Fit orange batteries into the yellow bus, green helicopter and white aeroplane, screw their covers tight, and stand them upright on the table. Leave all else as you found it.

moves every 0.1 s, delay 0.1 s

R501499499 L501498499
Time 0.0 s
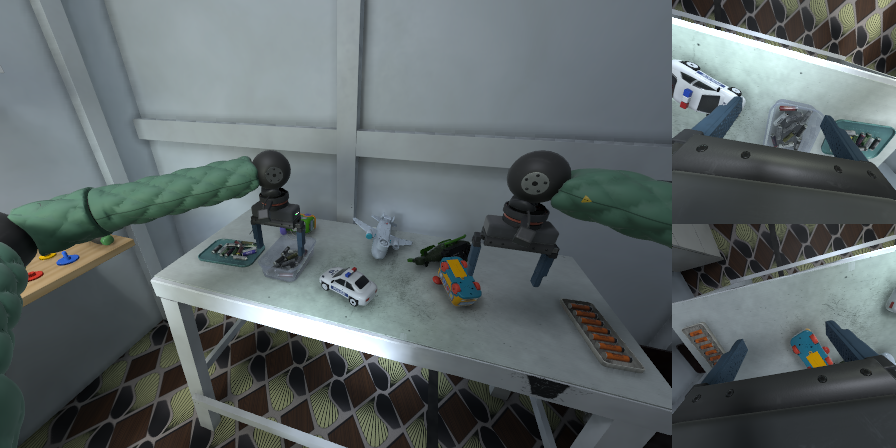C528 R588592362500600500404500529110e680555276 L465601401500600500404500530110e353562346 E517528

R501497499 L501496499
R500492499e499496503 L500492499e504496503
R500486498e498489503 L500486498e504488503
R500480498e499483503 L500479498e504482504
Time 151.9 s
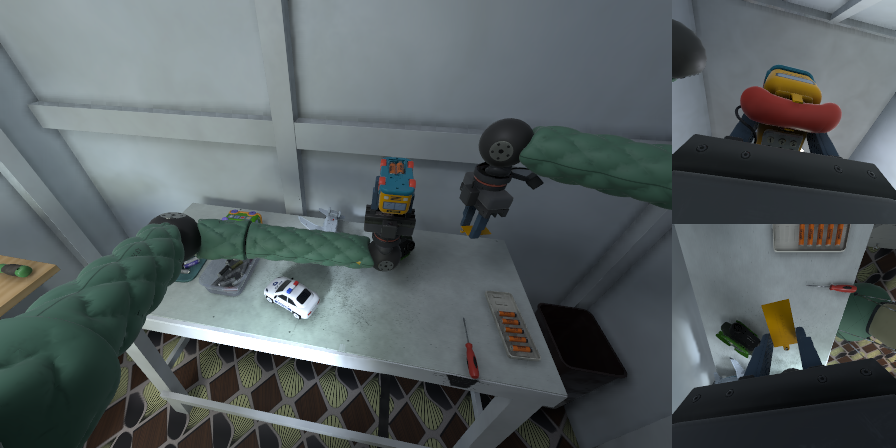C540 R582600370500600502520501402033e679546287 L533571372500400500401500516057e409604362 E509539

R500437480499474500500
R495440481500474500500
R479447488500472500500e490479513
R462455496500470500500
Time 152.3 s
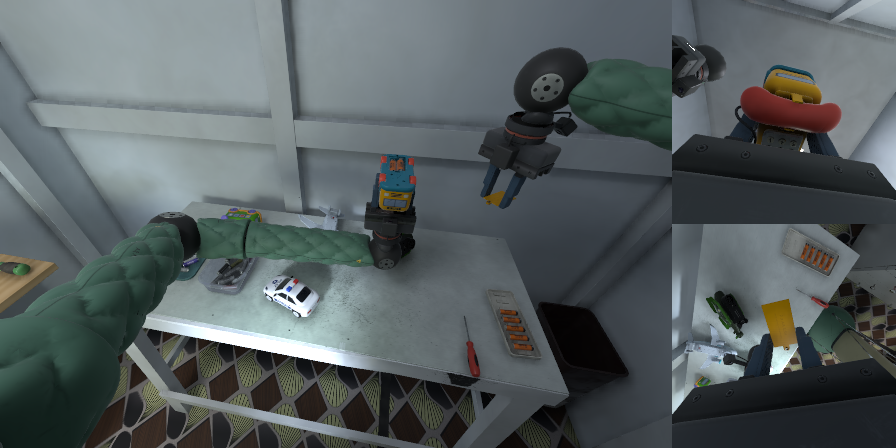C540 R581574362499600502556502418033e678536286 L533570372500400500401500516057e408603362 E509539

R448466506500471499500
R441478512500474499500
R439483514500475500500e459490550
R439484513500475500500e457489547
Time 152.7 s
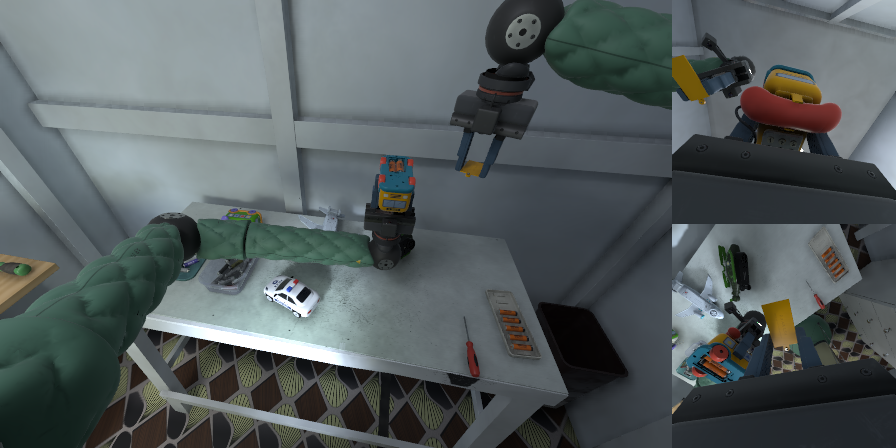C540 R559562365500600501585501448033e664529305 L533570372500400500401500516057e409603362 E509539

R440485512501475501500e455492545
R445491511501478501500
R461505507500485500500
R481517503500493500500
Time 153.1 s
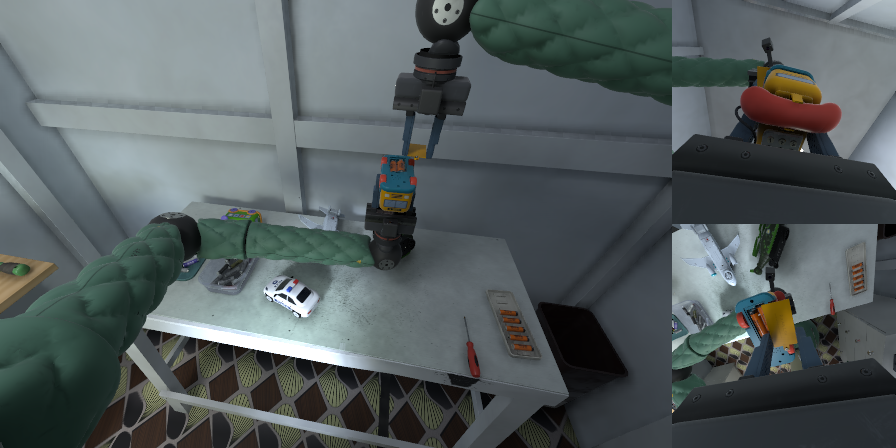C540 R535557371499600501598501480033e648527321 L533570372500400500401500516057e409603362 E509539

R495514501
hold
hold
R499498498
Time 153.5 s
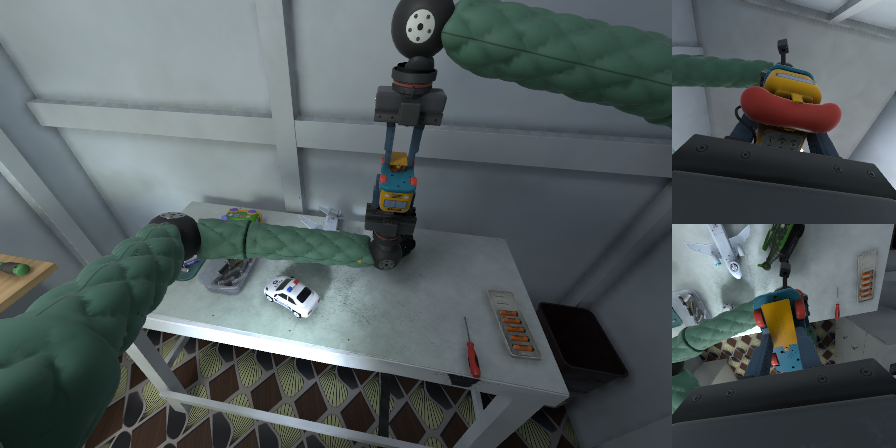C540 R533562371499600501599501484033e647529322 L533570372500400500401500516057e409603362 E509539

hold
hold
hold
hold
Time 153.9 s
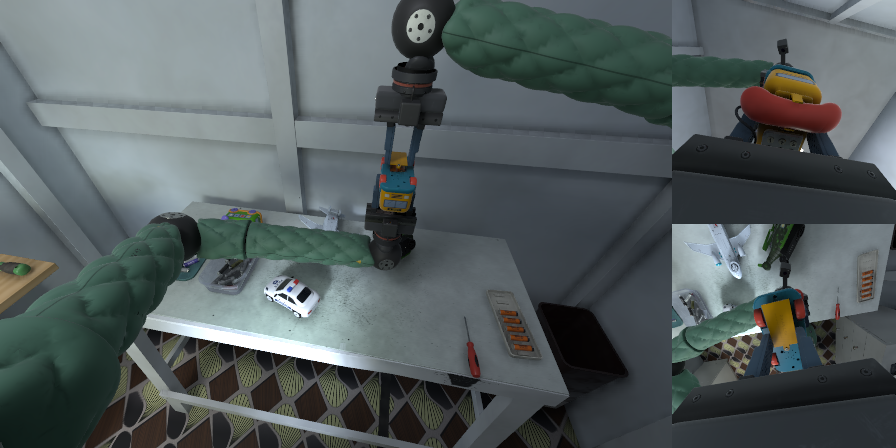C540 R533562372499600501599501484033e647529322 L533570372500400500401500516057e409603362 E509539

hold
hold
R499501498501500500500
R499504497501499499500
R499505497501499499500
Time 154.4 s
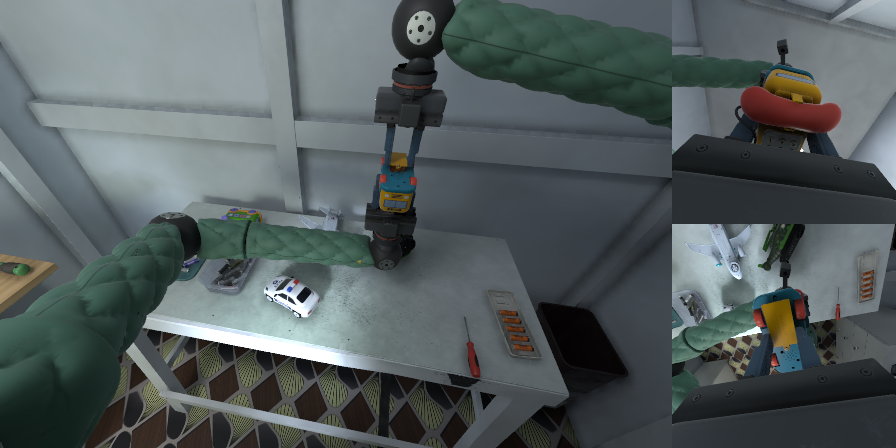C540 R533563371499600502599501484033e647529322 L533570372500400500401500516057e409603362 E509539

R499505498502500499500
hold
hold
R499499498
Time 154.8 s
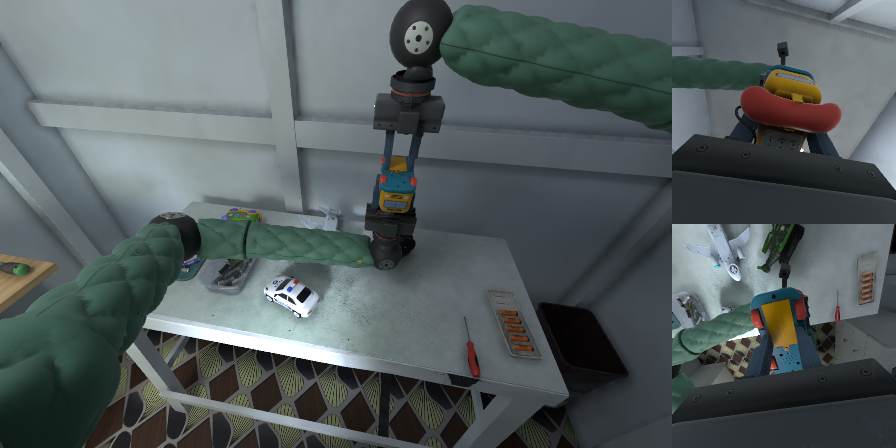C540 R533565371500600504599501484033e647530322 L533570372500400500401500516057e409603362 E509539

hold
R499499499500500500507
hold
hold
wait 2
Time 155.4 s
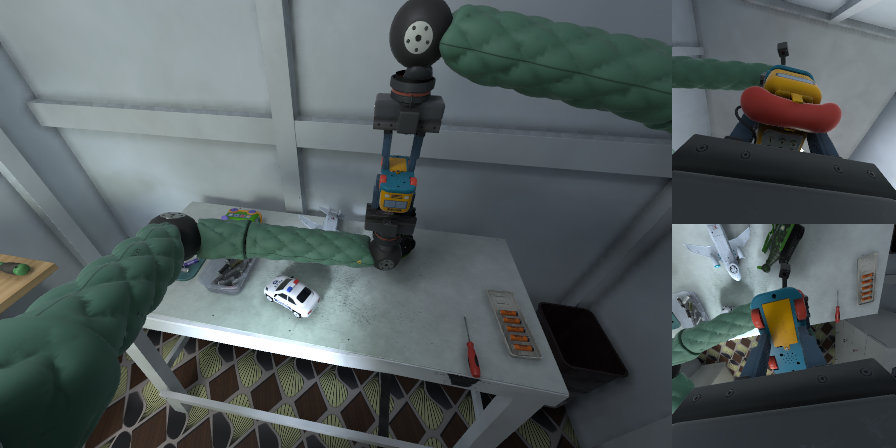C540 R533565371500600503599501484040e647530322 L533570372500400500401500516057e409603362 E509539

R500497498
R500494498
R499493499
R498493499500500500460
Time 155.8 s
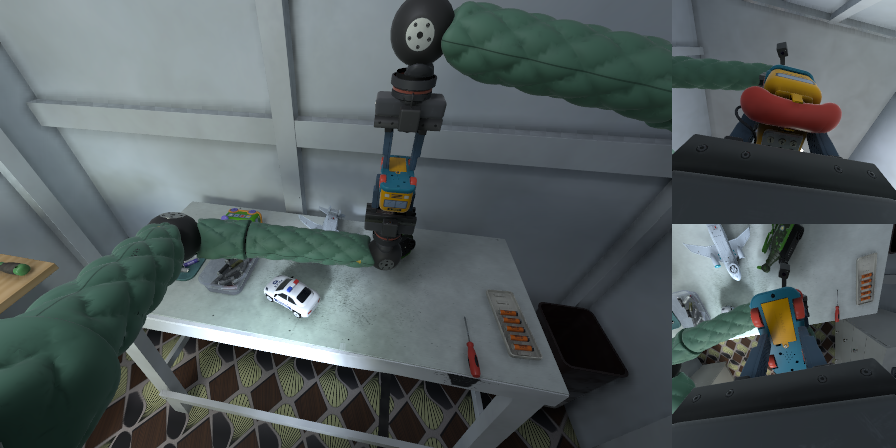C540 R533563371500600503599501484040e647529322 L533570372500400500401500516057e409603362 E509539

R499495499499500500500
R499497499498500501500
R499500497
R499502496
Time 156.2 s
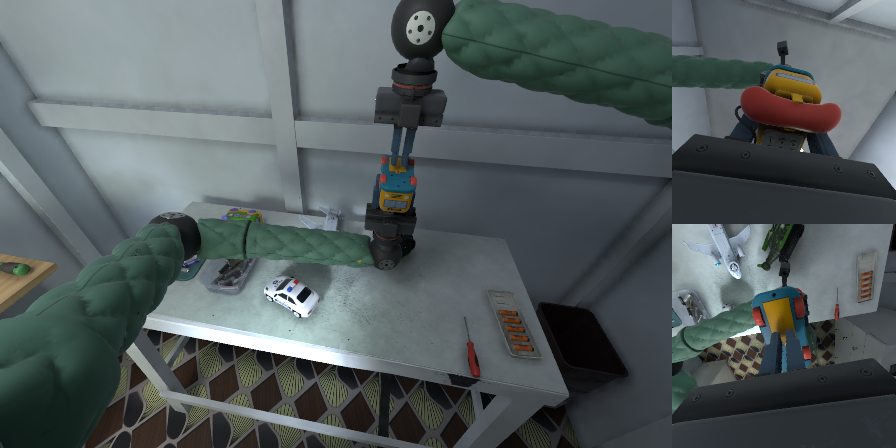C540 R533563371499600502599501484000e647530322 L533570372500400500401500516057e409603362 E509539

hold
R499500498
hold
hold
R499499499
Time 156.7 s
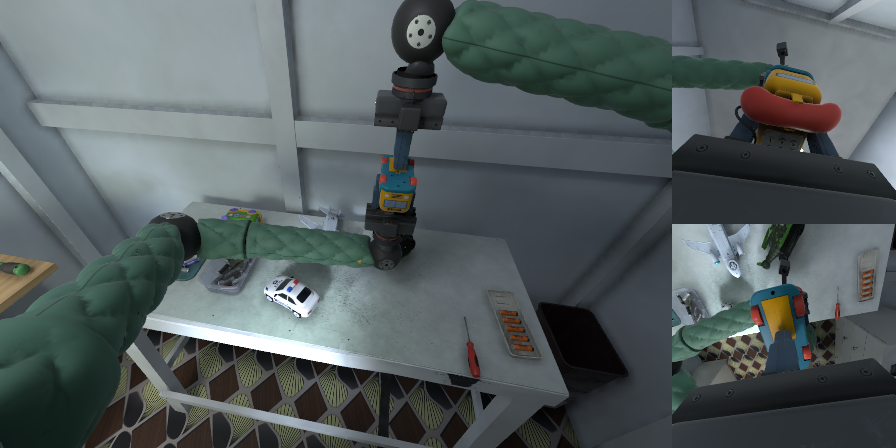C540 R533564370499600502599501484000e647530322 L533570372500400500401500516057e409603362 E509539

R499501499e498502502
R499502499
R499501499
R499500500
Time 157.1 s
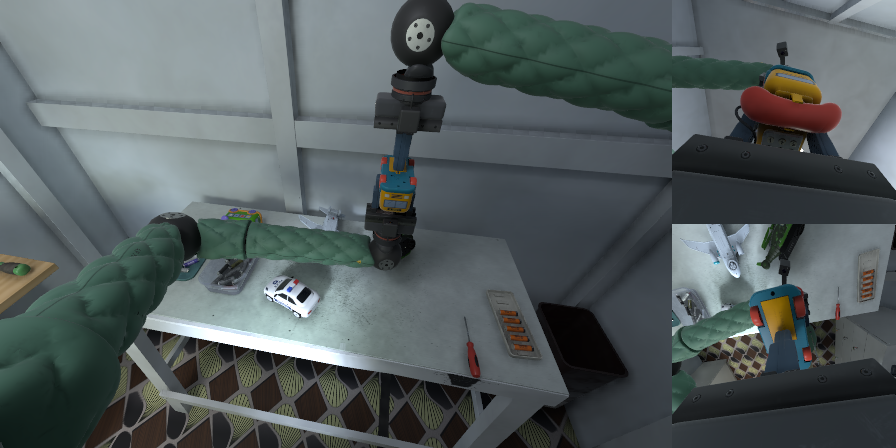C540 R533565370499600501599501484000e648530322 L533570372500400500401500516057e409603362 E509539

R500499501
R500499502
R500499502
R499499502
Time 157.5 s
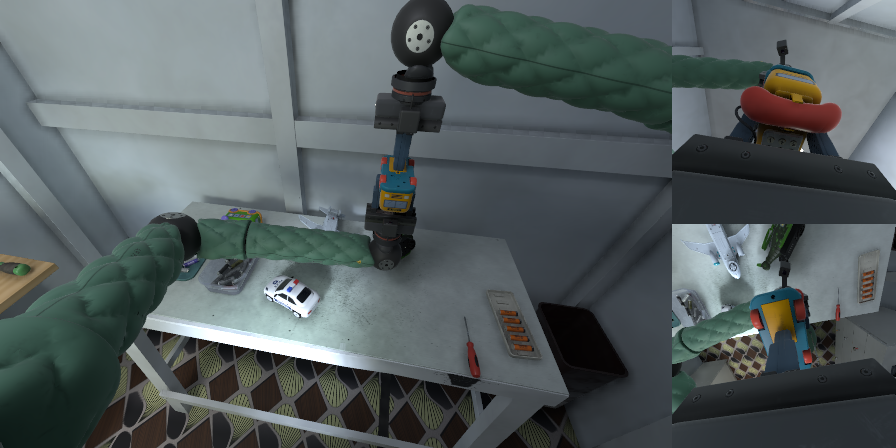C540 R533565371499600501599501484000e647530322 L533570372500400500401500516057e409603362 E509539

R499499502
R500499502
R500499502
hold
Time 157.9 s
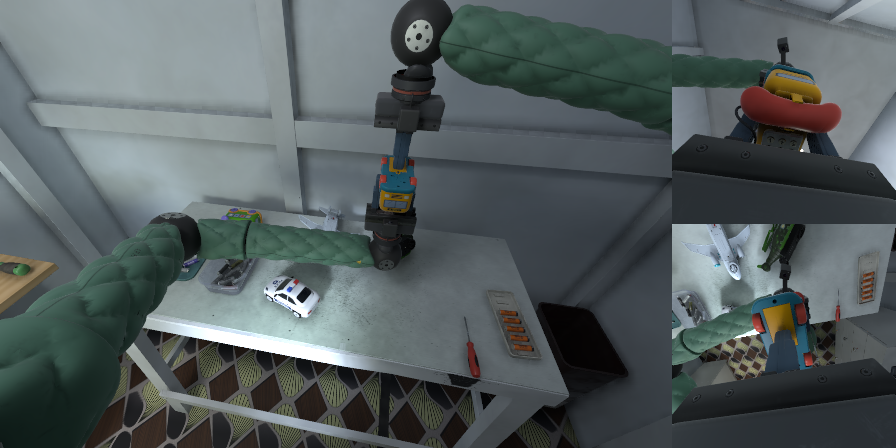C540 R533565373499600501599501484000e647530322 L533570372500400500401500516057e409603362 E509539

R499500500
hold
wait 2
R500486499
R504474498501500499540
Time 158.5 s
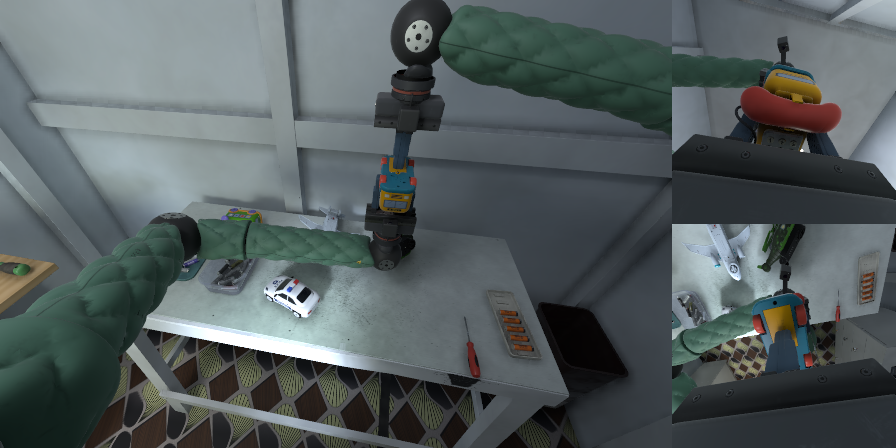C540 R533565373499600501599501484000e647530322 L533570372500400500401500516057e409603362 E509539

R520476492505501499540e514490485
R539488486509501499540
R553501482511500498532
R555512483512500498500
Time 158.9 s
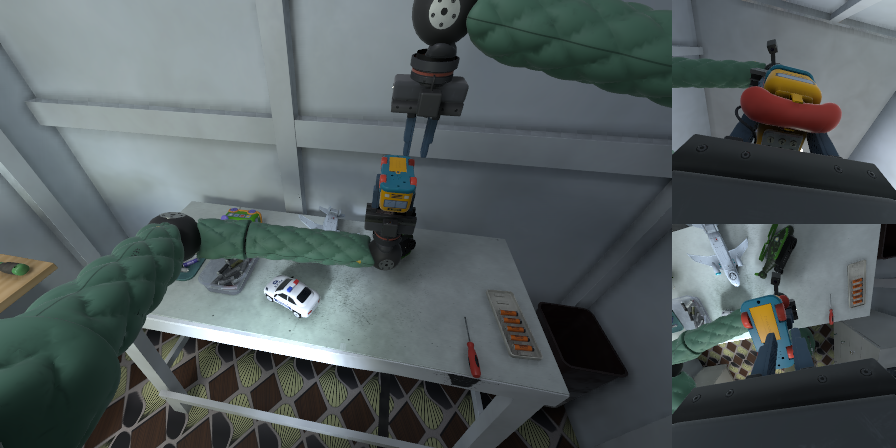C540 R545557369501599510599501483041e660528310 L533570371500400500401500516057e409603362 E509539

R549527486512501497500e542522457
R540539489512501497500e535526461
R531547491512500497500e529531466
R526551492513500497500e525532468
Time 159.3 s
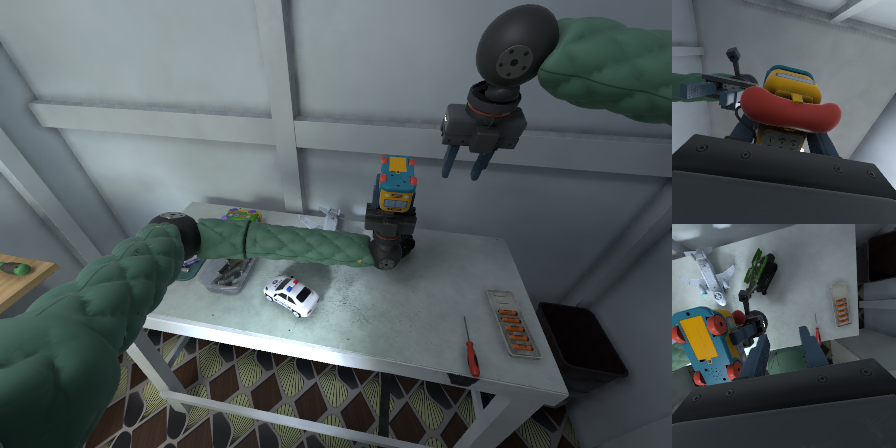C540 R565571364504596528598501483042e675538292 L533570372500400500401500516057e408603362 E509539

R524554493512501497500e523531469
R524553493512501498500
R525552493512501498500
R525552492513500497500
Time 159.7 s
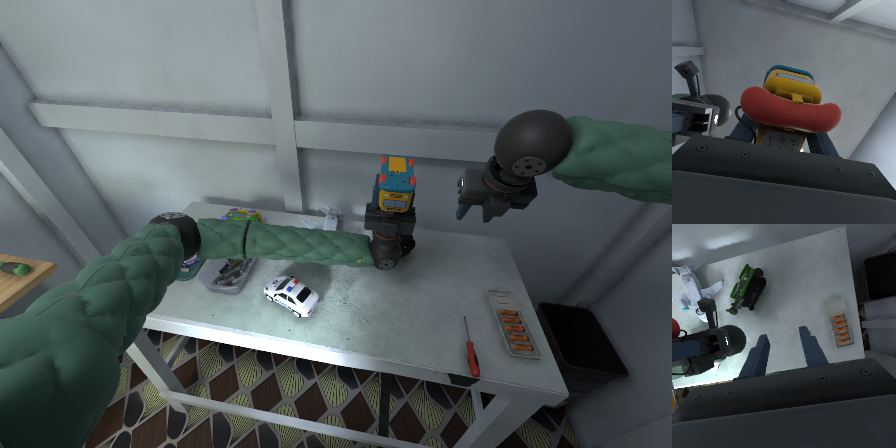C540 R576595362508589545598500482042e684551277 L533570372500400500401500516057e409603362 E509539

R524553492513500497500
R522553491514501497500
R518552487517501497500
R513549482519500496500e506530471
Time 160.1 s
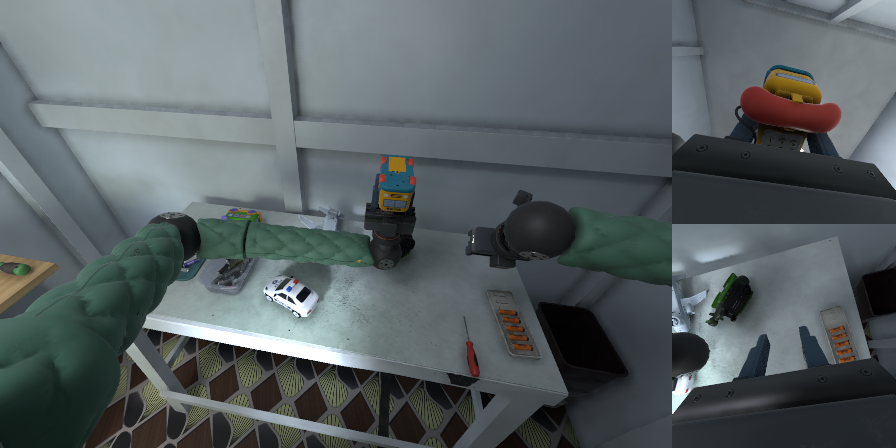C540 R587618358512577562598500481042e690565262 L533570372500400500401500516057e408603362 E509539

R507544479521500496500e504529476
R501538477522500496500
R498534476522500495500
R495530476522500495500
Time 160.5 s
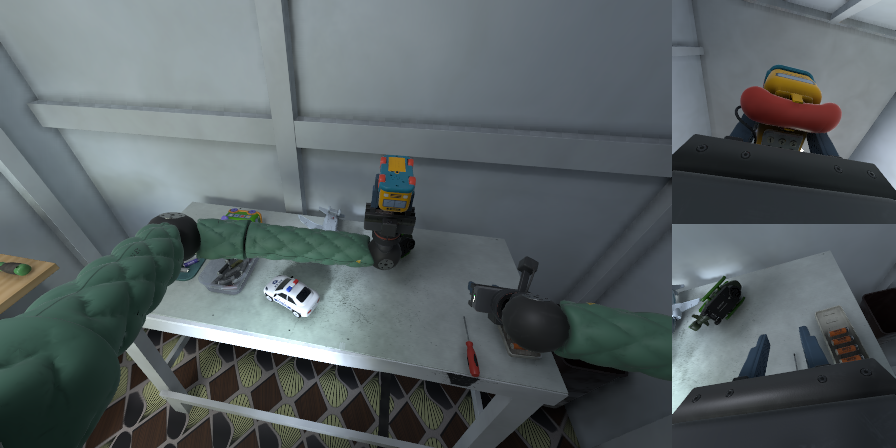C540 R590638349516554583598500481042e691578253 L533570372500400500401500516057e408603363 E509539

R494530474523500496500
R493531472524500495500
R493533470525500495500e488541501
R493529473523500496500e488536505
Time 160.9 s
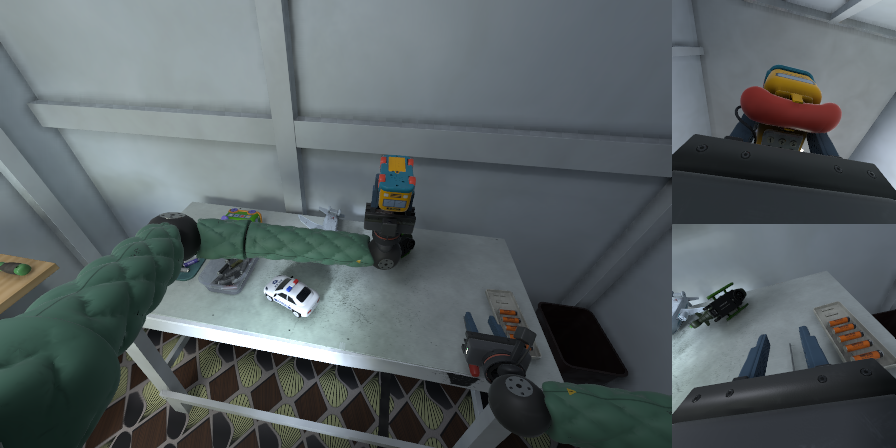C540 R587652338519522596598500481042e687596251 L533570373500400500401500516057e408603363 E509539

R495520479518499496500
R496512487511500497500
R498503495504500499500
hold
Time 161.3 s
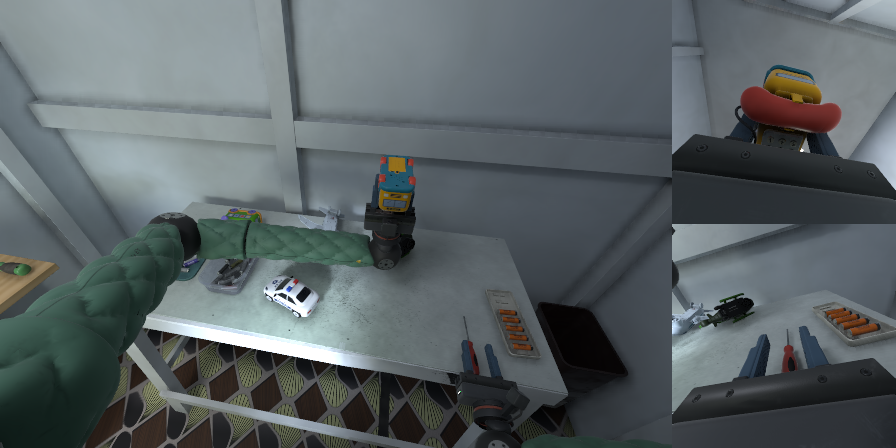C540 R586661330519500598598500481042e684604251 L533570373500400500401500516057e408604363 E509539

hold
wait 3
R499498500
hold
hold
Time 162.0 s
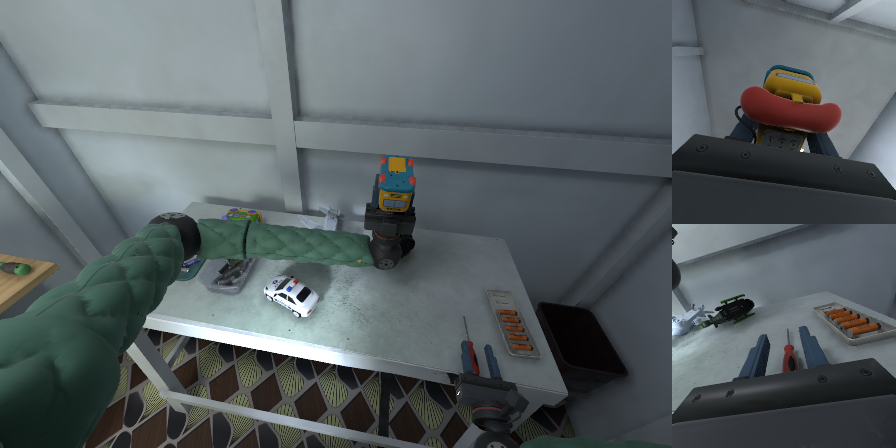C540 R586660330519500598598500481042e684603251 L533570373500400500401500516057e409604363 E509539

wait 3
R499509498
R499519497
R499520498
R499515499
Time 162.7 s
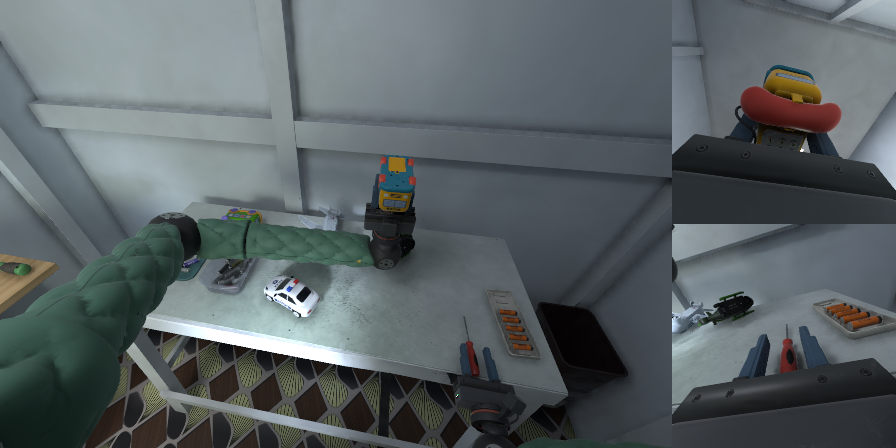C540 R586666330519500598598500481042e683607252 L533570373500400500401500516057e409604363 E509539

R499507499
R499502499
hold
R499499499500500500460
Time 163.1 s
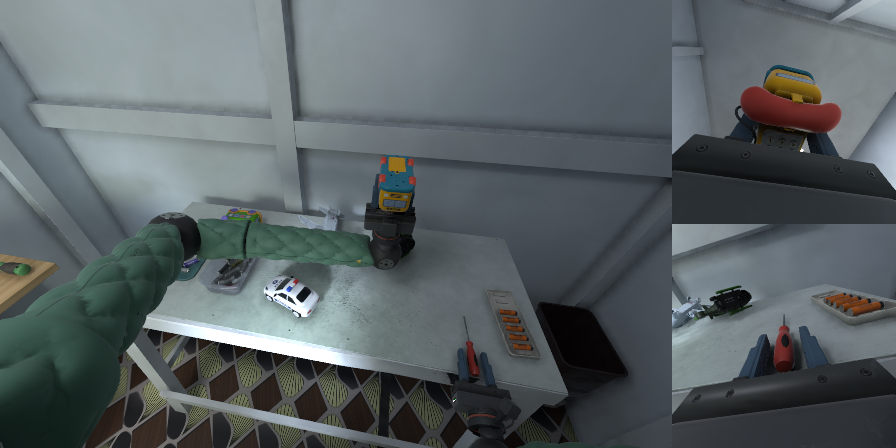C540 R586669330519500598598500481042e682608252 L533570373500400500401500516057e409604363 E509539

R499498499500500500460
R499498499500500500460
R499498499500500500478
hold
